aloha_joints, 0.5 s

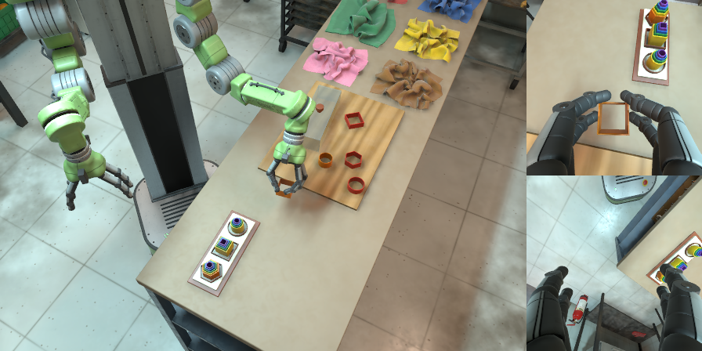R joints 2 -29 96 57 105 165 21, 469 -210 274, 11 0 -99, 15 99 1, 126, tips 18 -74 147, 18 74 147, -18 74 147, -18 -74 147. L joints 26 -10 38 80 67 -115 67, 530 280 111, 41 -35 -84, -65 -76 0, 12, tips 18 15 144, 18 -12 143, -18 -30 146, -18 28 147. Torso joints 812. Base. Camera 1213 -29 1237, -54 19 -82, 37 93 -2
[0.455, -0.166, 0.662, 1.398, 1.176, -1.999, 1.172, 0.09, 0.018, 0.015, 0.144, 0.018, -0.012, 0.143, -0.018, -0.030, 0.146, -0.018, 0.028, 0.147, 0.034, -0.504, 1.681, 1.002, 1.829, 2.880, 0.373, 1.00, 0.018, -0.074, 0.147, 0.018, 0.074, 0.147, -0.018, 0.074, 0.147, -0.018, -0.074, 0.147, 0.812, 0.000, 0.000, 0.000]

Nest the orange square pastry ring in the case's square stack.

[0.148, -0.100, 0.639, 1.366, 1.041, -1.868, 1.304, 0.09, 0.018, 0.016, 0.144, 0.018, -0.011, 0.143, -0.018, -0.015, 0.143, -0.018, 0.013, 0.142, 0.034, -0.504, 1.683, 1.001, 1.829, 2.881, 0.372, 1.00, 0.018, -0.074, 0.147, 0.018, 0.074, 0.147, -0.018, 0.074, 0.147, -0.018, -0.074, 0.147, 0.811, 0.000, 0.000, 0.000]
